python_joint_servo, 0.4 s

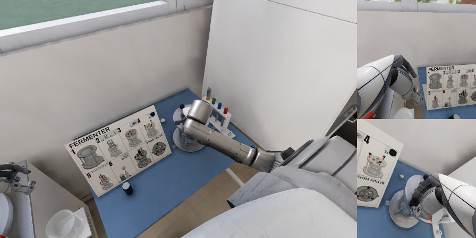R joints 3 37 -20 116 7 -80 52, 540 -378 967, -1 -1 -100, 93 -35 -1, 24, tips 15 31 134, 25 72 135, 7 70 135, -11 45 61. L joints 50 80 -85 134 4 -41 132, 537 203 1123, 12 -56 -82, -98 -20 0, 18, tips 16 -27 122, 18 -75 123, 7 -47 80, -11 -43 71. Torso joints 921. Base. Head -34 48. Camera 118 -44 1618, 55 -37 -74, -56 -83 0
right.servo_j([0.054, 0.647, -0.352, 2.023, 0.123, -1.391, 0.916])
right.gripper.move(0.024)
right.move_thumb(0.015, 0.031, 0.134)
right.move_index(0.025, 0.072, 0.135)
right.move_middle(0.007, 0.070, 0.135)
right.move_ring(-0.011, 0.045, 0.061)
left.servo_j([0.870, 1.397, -1.490, 2.343, 0.065, -0.723, 2.309])
left.gripper.move(0.018)
left.move_thumb(0.016, -0.027, 0.122)
left.move_index(0.018, -0.075, 0.123)
left.move_middle(0.007, -0.047, 0.080)
left.move_ring(-0.011, -0.043, 0.071)
torso.move(0.921)
base.move(0.000, 0.000, 0.000)
head.move(-0.592, 0.838)

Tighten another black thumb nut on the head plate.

right.servo_j([0.115, 1.057, -0.475, 1.983, 0.899, -0.851, 0.112])
right.gripper.move(0.031)
right.move_thumb(0.015, 0.027, 0.134)
right.move_index(0.025, 0.073, 0.135)
right.move_middle(0.006, 0.075, 0.134)
right.move_ring(-0.011, 0.044, 0.066)
left.servo_j([0.873, 1.396, -1.490, 2.341, 0.068, -0.723, 2.307])
left.gripper.move(0.017)
left.move_ring(-0.011, -0.044, 0.071)
head.move(-0.591, 0.838)
